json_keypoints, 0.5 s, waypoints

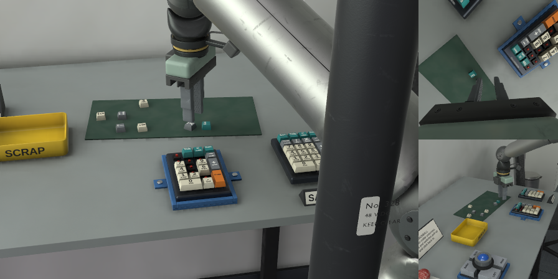R 647 157 62, -1 -2 -100, -81 58 -1, 26. Camera -424 318 647, 84 -15 -51, -18 -98 0
{"arm": {"points": [647.6, 159.3, 181.7, 665.5, 143.6, 61.9, 628.1, 170.4, 61.6]}}

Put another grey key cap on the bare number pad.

{"arm": {"points": [687.9, 158.6, 156.1, 704.6, 142.4, 36.2, 671.0, 173.9, 36.1]}}
